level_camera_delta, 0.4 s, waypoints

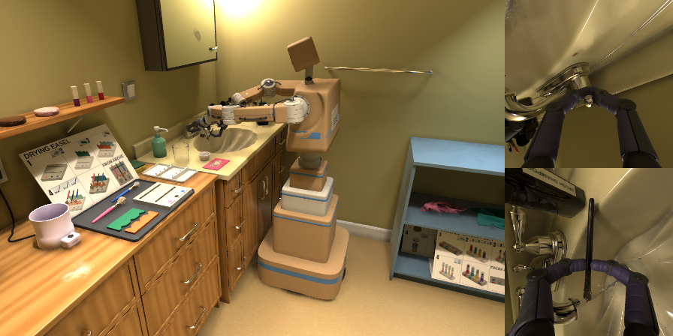R -277 648 1997, -67 70 24, 72 69 0, 3, tips 0 -10 130, 0 10 130. L -377 587 1884, -67 50 55, -74 -34 -59, 0, tips 0 6 145, 0 -4 145. Base. Camera 640, 0 41 91, 100 1 0

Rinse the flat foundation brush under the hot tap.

R497500498500500500497t500508495i500487491 L503498503500501500500t500474483i500533475 B500500500
